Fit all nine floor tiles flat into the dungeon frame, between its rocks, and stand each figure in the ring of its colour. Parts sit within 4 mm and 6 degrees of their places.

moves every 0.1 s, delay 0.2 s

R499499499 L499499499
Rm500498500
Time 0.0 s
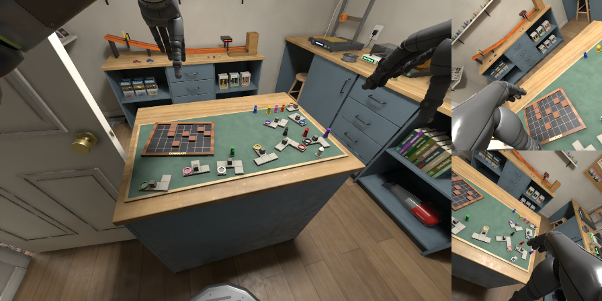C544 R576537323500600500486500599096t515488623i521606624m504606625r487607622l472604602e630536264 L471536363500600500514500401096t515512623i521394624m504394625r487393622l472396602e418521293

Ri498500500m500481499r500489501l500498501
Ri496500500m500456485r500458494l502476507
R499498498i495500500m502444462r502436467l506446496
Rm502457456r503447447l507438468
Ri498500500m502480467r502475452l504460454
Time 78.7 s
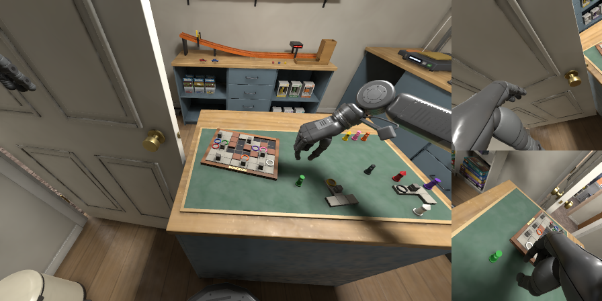C544 R567598340499600500400499500011t515528624i516566625m506544574r490541565l478539559e628553276 L406537317500600500514500401096t515512623i521394624m504394625r487393622l472396602e368537248

R539502466500493499500
R534504470499494499500r500500501
R526507477499495499500
R516506486
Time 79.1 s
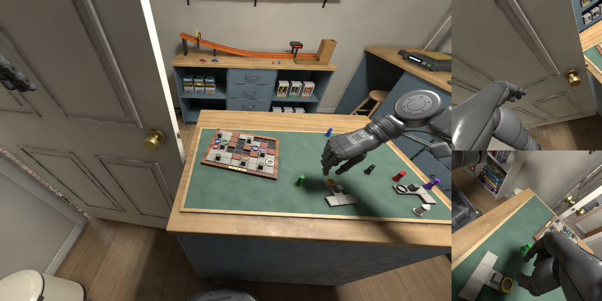C544 R583599327500600500400500491011t515528624i516566625m507544574r490540566l478539559e633555261 L406537317500600500514500401096t515512623i521394624m504394625r487393622l472396602e368537248

R507503494
hold
hold
hold
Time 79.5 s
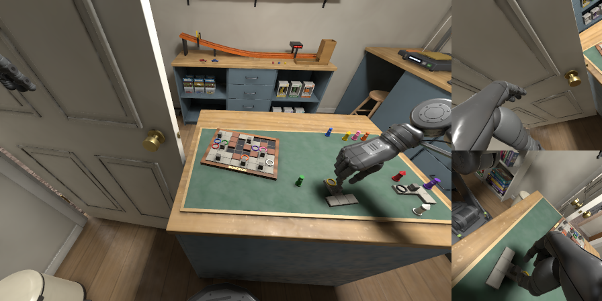C544 R587601323500600500401500488011t515528624i516566625m507544574r490540566l478539559e634555257 L406537317500600500514500401096t515512623i521394624m504394625r487393622l472396602e368537248

hold
R499499500
R498499501
hold
hold
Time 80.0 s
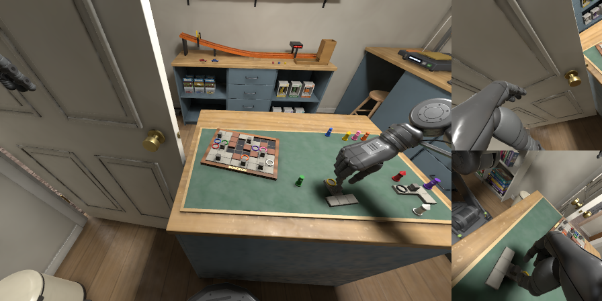C544 R587601324500600500401500488011t515528624i516566625m507544574r490540566l478539559e634555258 L406537317500600500514500401096t515512623i521394624m504394625r487393622l472396602e368537248

hold
R500506500500499500500
R499512501
R499516501
R499515500t500501500i500498500
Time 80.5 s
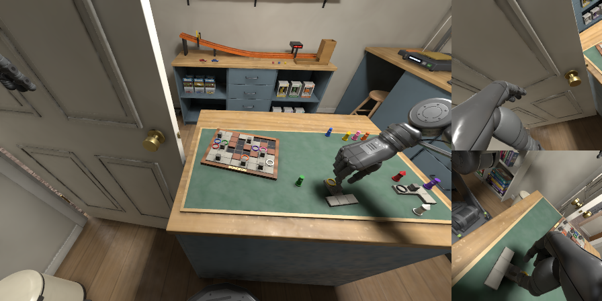C544 R587602324500600500401500487011t515528624i516566625m507544574r490540566l478539559e634555259 L406537317500600500514500401096t515512623i521394624m504394625r487393622l472396602e368537248

R500512499t500504500i500496500
R500508499
Ri500496500
Rt500503500i500496500
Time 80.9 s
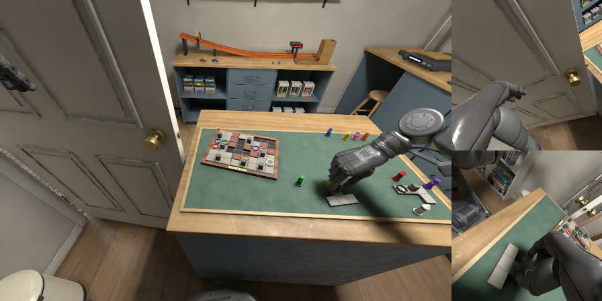C544 R587608324500600500401500487008t515530624i516563625m507544574r490540566l478539559e634556259 L406537317500600500514500401096t515512623i521394624m504394625r487393622l472396602e368537248

R499499500i500496500
Rt499501500
Rt500503499i501496499m500500499r500500499
Rt501508498i502492497m500500497r500500497l501501498
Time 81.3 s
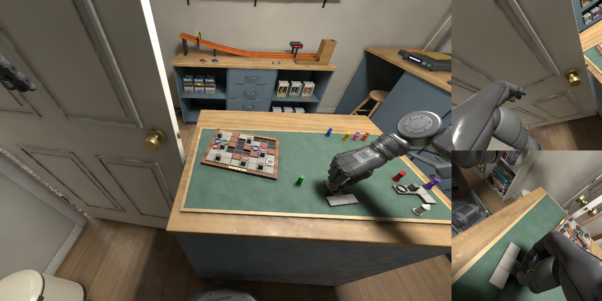C544 R587609324500600500401500487004t515532624i516560626m507544574r490540566l478539559e634556259 L406537317500600500514500401096t515512623i521394624m504394625r487393622l472396602e368537248

Rt501512496i502488495l501501497
R499492500m500500497r500500497
R497479502t501513496i501489496m500500497r500500497l501501498
R489469507500502501500m500500497r500500497l501501498
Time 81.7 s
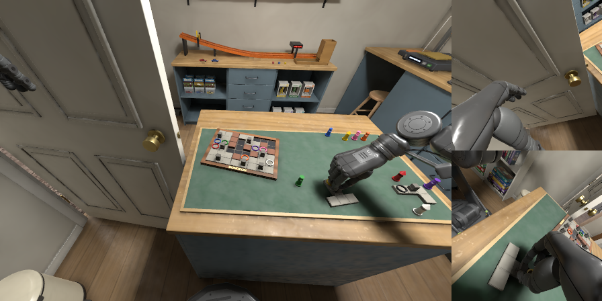C544 R587609324500600500401500487003t515533624i516558625m507544572r490540564l479540557e634556259 L406537317500600500514500401096t515512623i521394624m504394625r487393622l472396602e368537248

R476465516500504500500m500500497r500500497l500500498
R463472524500505500500m500500497r500500497l500500498e491492530
R456483529500506500500e487490537
R454492531500507500500m500500497r500501497l500501498
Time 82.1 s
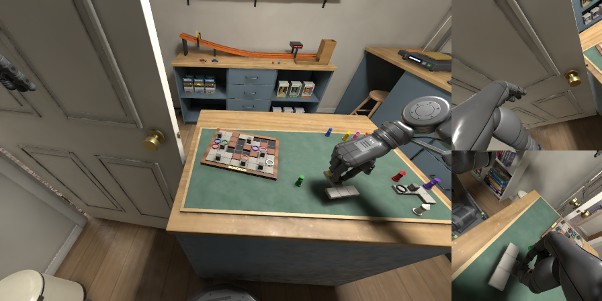C544 R580597328500600500400500491003t515534624i516559625m507544568r490540560l479540555e632554266 L406536317500600500514500401096t515512623i521394624m504394625r487393622l472396602e368537248

R453497531500508500500
R452498532501508500500m500500497l500501498
R452499532501508500500
R453499531500507500500m500501498r500501499
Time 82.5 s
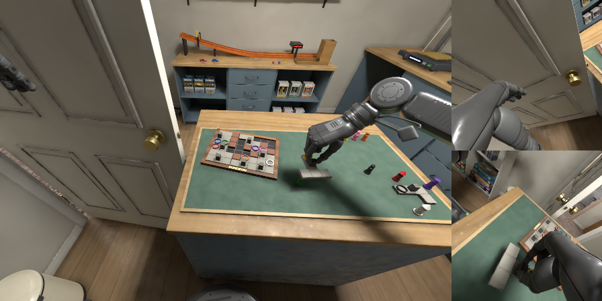C544 R562594341500600499400500501003t515534624i516559625m507544565r490541557l478541552e625551281 L406537317500600500514500401096t515512623i521394624m504394625r487393622l472396602e368537248

R453499530500507500500e471493536
R452499531501507500500e468492535
R453498531501507500500t502512496r499501499e466494533
R453499531501507501500e464496531
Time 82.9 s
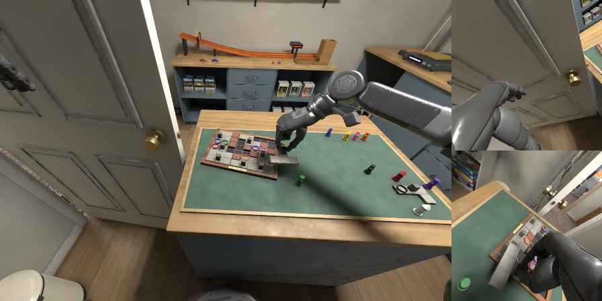C544 R543594353500600499401500511003t515534624i516559625m507545563r490542557l478541551e613548296 L406537317500600500514500401096t515512623i521394624m504394625r487393622l472396602e368537248

R454500530501508501500e462496529
R456503529501507500500e461497526
R462511525501506500500e464502522
R474517517501504500500
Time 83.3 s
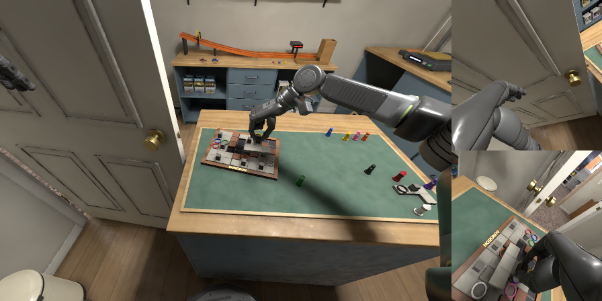C544 R524594366500600499402500521003t515534624i516559625m507545563r489542556l478541551e598547308 L406537317500600500514500401096t515512623i521394624m504394625r487393622l472396602e368537248

R488519508
R499515502
R502508499
R502501499
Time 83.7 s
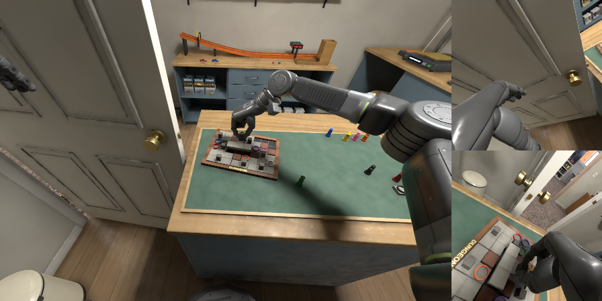C544 R514601372500600500403500525003t516534624i516559625m507545563r489542556l478541551e591550312 L406537317500600500514500401096t515512623i521394624m504394625r487393622l472396602e368538247

hold
hold
hold
hold
R502498499
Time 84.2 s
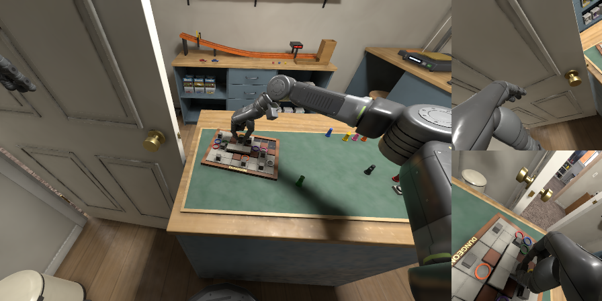C544 R515603372500600500403500525003t516534624i516559625m507545563r489542556l478541551e591551312 L406537317500600500514500401096t515512623i521394624m504394625r487393622l472396602e368538248

hold
R502498499
hold
R501499499
hold
R500500499499501501500
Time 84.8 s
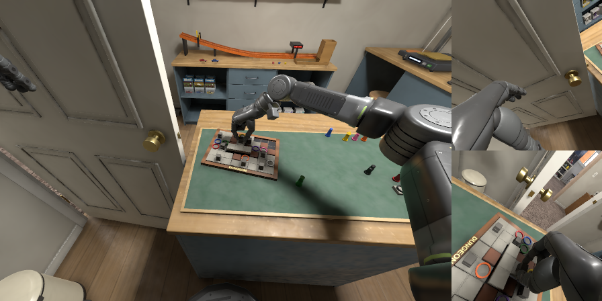C544 R515602372500600500403500525003t516534624i516559625m507545563r489542556l478541551e591550312 L406537317500600500514500401096t515512623i521394624m504394625r487393622l472396602e368538248

R500502499498502501500
R501503500497502501500
R501504500
R501505499
R500506499
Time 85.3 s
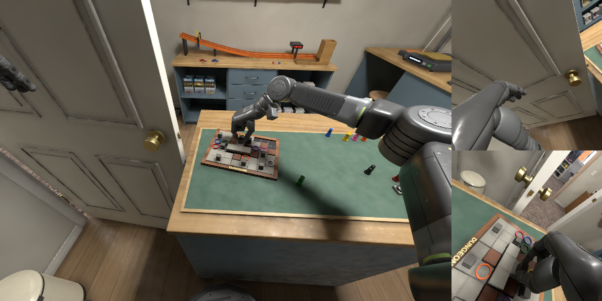C544 R515604373499600497404500527003t516534624i516559625m507545563r489542556l478541551e591552312 L406537317500600500514500401096t515512623i521394624m504394625r487393622l472396602e368538248

R501507499
R501507499
R501506499
hold
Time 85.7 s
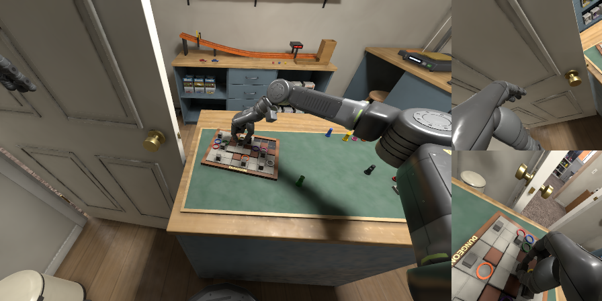C544 R515607372499600497404500527003t516534624i516559625m507545563r489542556l478541551e591553312 L406537317500600500514500401096t515512623i521394624m504394625r487393622l472396602e368538248

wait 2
R501499499t501506498i501494498
R501498499t500499500i500499500
Ri500501500
Rt500499500i500502500
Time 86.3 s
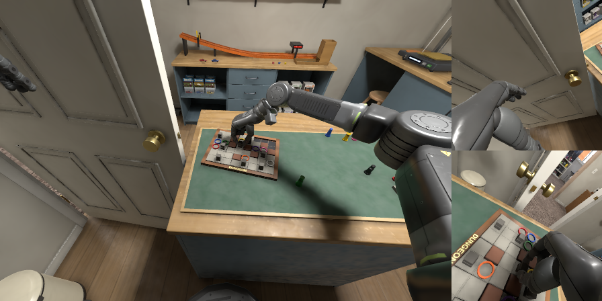C544 R515608372499600497404500527005t515532624i516559625m507545563r489542556l478541551e591554312 L406537317500600500514500401096t515512623i521394624m504394625r487393622l472396602e368538248

R501497499t500498500i500502500
R501494499t500498500i499502500
R504483498500501500500
R511474496500503500500t500499500i500503500m500498503r500500503l500499502e510485494
R528474490501508500500t500499500m500498504r500499504l501497503e528483483
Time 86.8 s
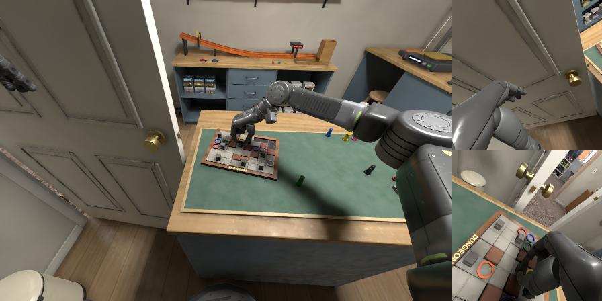C544 R515605372499600497404500527008t515530624i515562625m507545563r489542556l478541551e591553312 L406537317500600500514500401096t515512623i521394624m504394625r487393622l472396602e368538247

R545483483501513500500i500502500m499499508r501497505l501498505e543487472
R556492479500516500500t500498500r500498506l500500504e549495465
R559497478500516500500l500500503e547498461
R558500479500516500500m500500502r500501503e543499458
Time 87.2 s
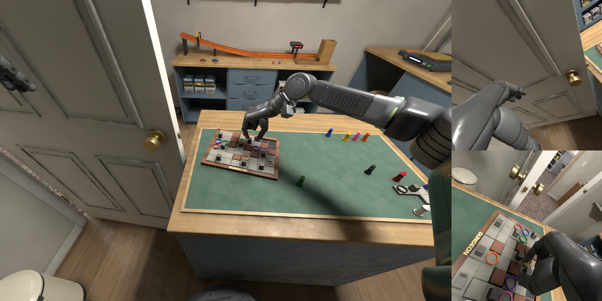C544 R531598367499600498409499542009t515529624i515565625m506543570r490540562l478539556e606547302 L406537317500600500514500401096t515512623i521394624m504394625r487393622l472396602e368538248

R556499479500516500500m500500502r500500502l501500502
R556499479500517500500m500500502r500500502
R556500478499516499500t500500501m500500502l501500502
R557499479499516499500
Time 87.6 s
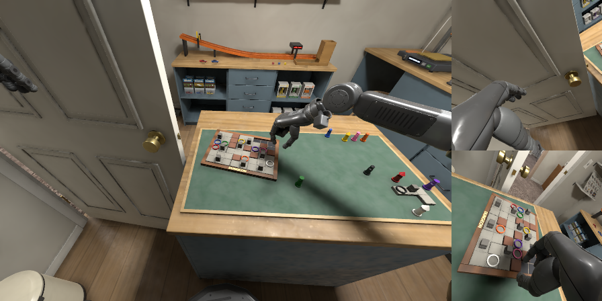C544 R553599359498600499421499562011t515528624i515565625m506543572r490540565l479539558e622549285 L406537317500600500514500401096t515512623i521394624m504394625r487393622l472396602e368538248

R557498479500516500500
R557499479500517500500
R556499479500517499500
R556499479500516499500
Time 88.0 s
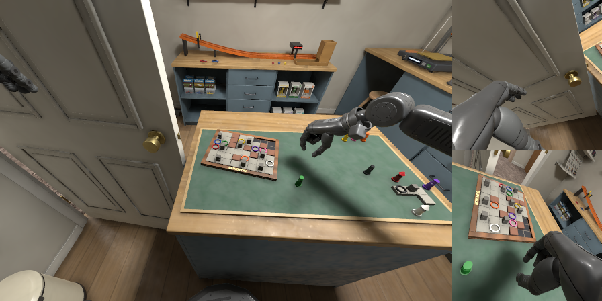C544 R576599351498600499438499578011t515528625i515565625m506543574r490540566l479539559e632553266 L406537317500600500514500401096t515512623i521394624m504394625r487393622l472396602e368538248

R555500479500516499500e509513458
R556500479499516499500e506514460
R556499480499516499500e503513463
R556498480500516499500e502512465 Le500499501
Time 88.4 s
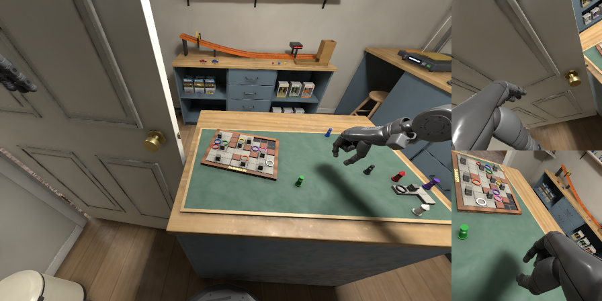C544 R599598342499600500457500590011t515528625i515565625m506543574r490540566l479539559e636556248 L406536317500600500514500401096t515512623i521394624m504394625r487393622l472396602e368537248

R555499480500517499500e500512467
R555500479500517500500
R556502479499516499500
R556502480500516499500
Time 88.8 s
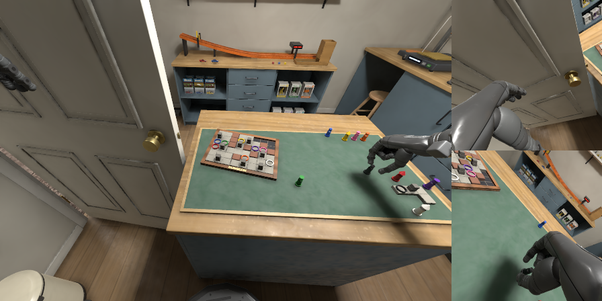C544 R622598334499600500479500598011t515528625i515565625m506543574r490540566l479539559e636562235 L406537317500600500514500401096t515512623i521394624m504394625r487393622l472396602e368538249

R553503482500516499500
R543505485500513499500e497506486
R530506489500509499500
R515504494
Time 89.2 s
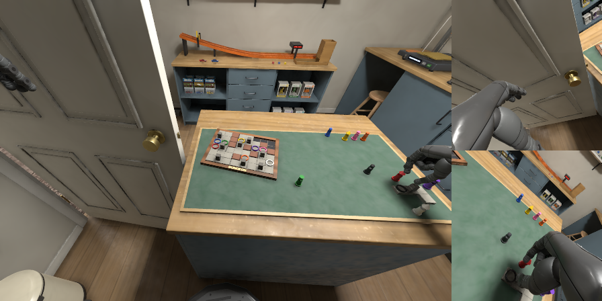C544 R643600327499600500500500600011t515528625i515565625m506543574r490540566l479539559e635564227 L406537317500600500514500401096t515512623i521394624m504394625r487393622l472396602e368538249

hold
hold
R499499501
hold
R499503502499501500500
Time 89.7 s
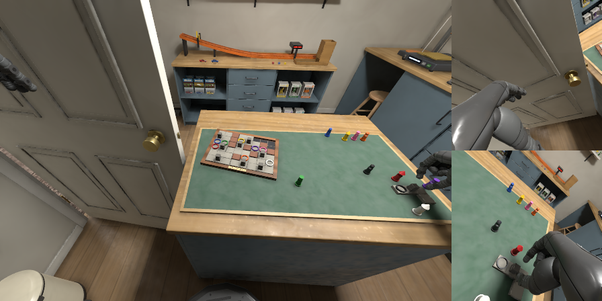C544 R647601325500600500504500600011t515528625i515565625m506543574r490540566l479539559e635565225 L406537317500600500514500401096t515512623i521394624m504394625r487393622l472396602e368538249

R498508503
R498513503
R499516502
R499514501t500506500i500496500
